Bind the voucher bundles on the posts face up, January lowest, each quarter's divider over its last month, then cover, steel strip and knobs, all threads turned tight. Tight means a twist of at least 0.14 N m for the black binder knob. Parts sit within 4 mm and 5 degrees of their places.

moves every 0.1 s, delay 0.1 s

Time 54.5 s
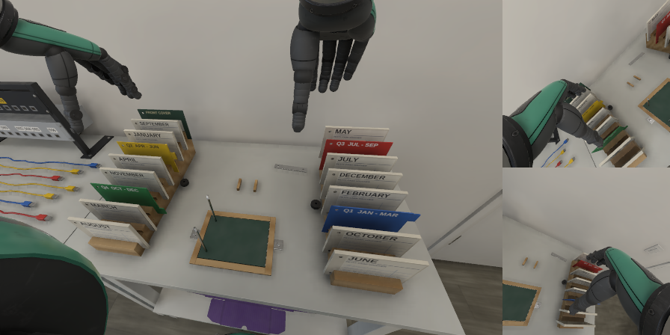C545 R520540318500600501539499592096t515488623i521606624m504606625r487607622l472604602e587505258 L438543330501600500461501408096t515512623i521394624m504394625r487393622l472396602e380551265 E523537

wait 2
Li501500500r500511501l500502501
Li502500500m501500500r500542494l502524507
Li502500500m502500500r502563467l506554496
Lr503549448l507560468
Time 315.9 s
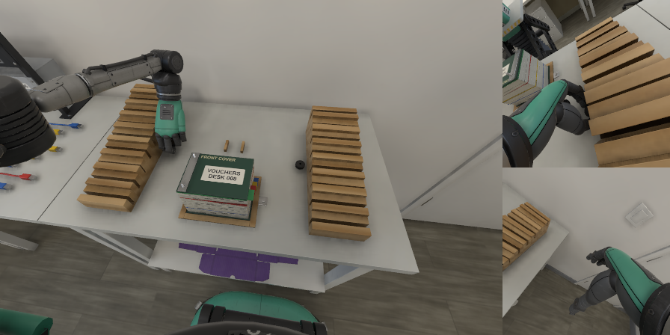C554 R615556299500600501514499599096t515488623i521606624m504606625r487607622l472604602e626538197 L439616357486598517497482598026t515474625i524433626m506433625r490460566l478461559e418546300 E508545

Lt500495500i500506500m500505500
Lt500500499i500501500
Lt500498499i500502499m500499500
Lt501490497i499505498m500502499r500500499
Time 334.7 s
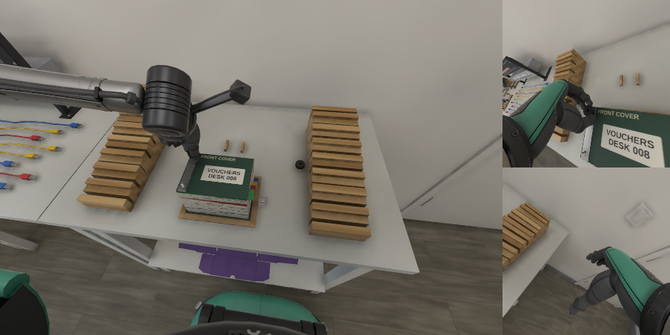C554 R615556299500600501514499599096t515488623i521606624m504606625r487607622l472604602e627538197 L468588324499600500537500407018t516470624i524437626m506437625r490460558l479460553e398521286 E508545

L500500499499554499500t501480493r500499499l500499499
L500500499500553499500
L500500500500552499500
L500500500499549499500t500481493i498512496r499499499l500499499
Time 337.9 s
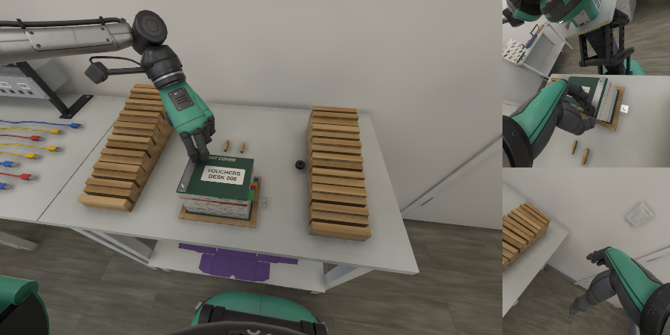C554 R615556299500600501514499599096t515488623i521606624m504606625r487607622l472604602e627538196 L468589325499600500432499574028t515475624i524432625m506432625r490459563l479460557e400526289 E508545

L500500499501446499500r500500502
L500500498501446500500
L500499498501447500500r500500501e474504462
L500499499501450499500l501501501
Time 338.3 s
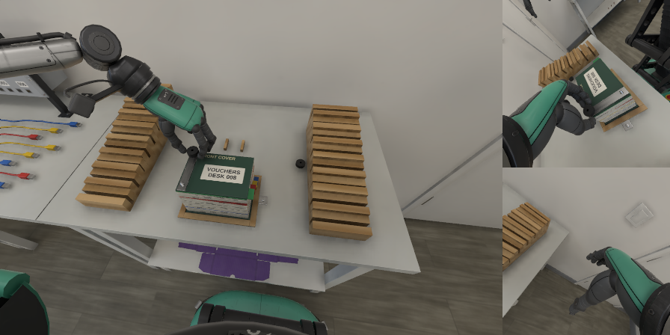C554 R615555299500600501514499599096t515488623i521606624m504606625r487607622l472604602e627538196 L467588324499600500400499505028t515475624i524432625m506432625r490459565l478460559e386527273 E508545

L501499499502453499500
L501500499501456500500
L501499499501456500500
L500499500500455500500
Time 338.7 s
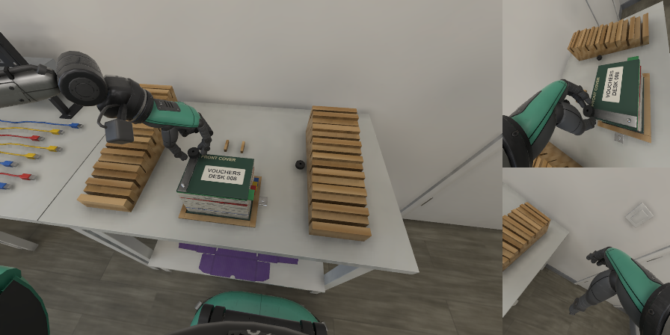C554 R615556299500600501514499599096t515488623i521606624m504606625r487607622l472604602e627538197 L468589324499600500418500442028t515475624i524432625m506432625r490459566l479461560e380530263 E508545

Re501500500 L500499500501453500500e504503509
L500500500501450500500
L501500500501446500500
L501498501501445501500
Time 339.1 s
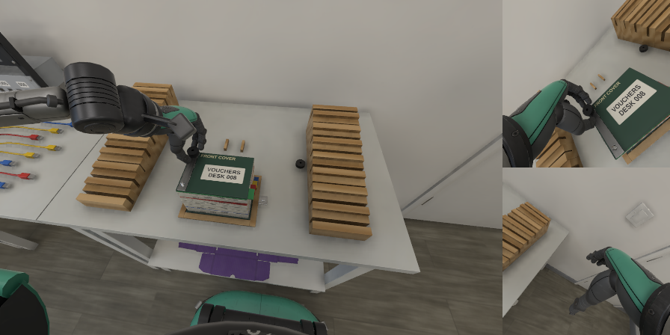C554 R615556299500600501514499599096t515488623i521606624m504606625r487607622l472604602e627537196 L468588324500600500474500403028t515475624i524432625m506432625r490459566l479461560e381530265 E508545

L501499501501445501500t500495500i500505500m500504500
L500500500501446501500e544489548
L500500500500446501500t500495500i500505500m500504500
L500500500500445501500t500499500i500501500m501500500e546487536
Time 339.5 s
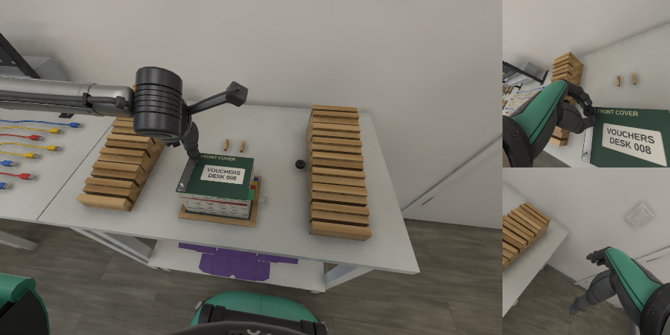C554 R615556299500600501514499599096t515488623i521606624m504606625r487607622l472604602e626538196 L468588324501600501549500413021t515472625i524436626m506435625r490459566l479461560e395525284 E508545

Re500502501 L500500500500455502500t501493498i499503499m500502499r500500499l500500499e541483526
L500499500500476502500t502485496i499507498m500506498r500500497l500500497
L500500499499492501500t503480493i499510497m499509496
Lr500500497l501500497
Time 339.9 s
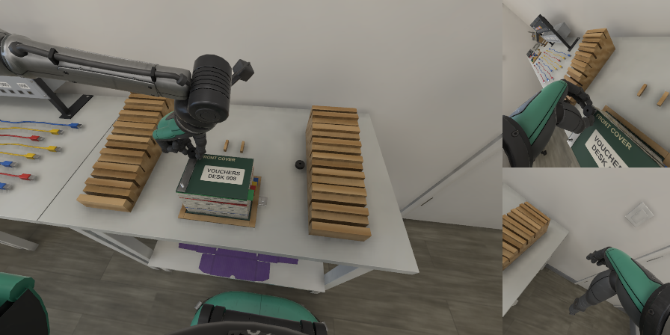C554 R615557299500600501514499599096t515488623i521606624m504606625r487607622l472604602e626538196 L468588324500600501585501448019t514470624i524437625m506435625r490459564l479461558e409521294 E508545

L499499500t503481494i498511497m499510497r500500497l501499497
L499499500499510500500
L499499500499530500500t503481494m500509497r500500497l500500498e478497485
L499500499499547500500l500500498
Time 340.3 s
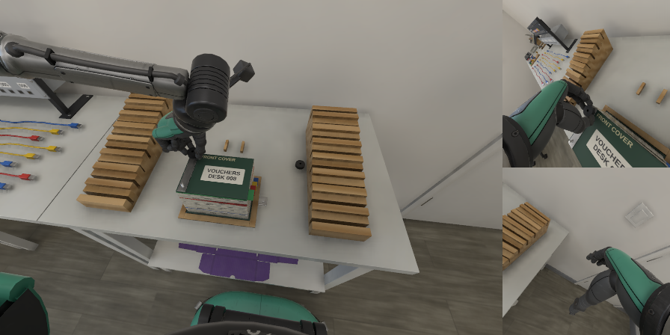C554 R615556299500600501514499599096t515488623i521606624m504606625r487607622l472604602e626538196 L468589324500600500580500440018t515470624i524437626m505437625r490460561l479460555e409521294 E508545

L499500499500553500500r500499497l500500498
L499500499499554499500e455510459
L500500499499554499500m500507497l500499499
L500500499499554499500r499499499l500499499
